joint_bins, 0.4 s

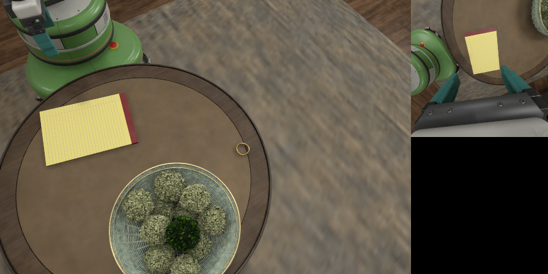R joints -26 -42 30 144 22 -100 115, 493 -135 378, 9 5 -100, 96 -29 7, 94. Torso joints 499. Camera 1151 -182 980, -33 31 -89, 58 81 7

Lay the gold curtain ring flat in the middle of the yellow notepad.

126 151 116 119 121 125 146 184 128
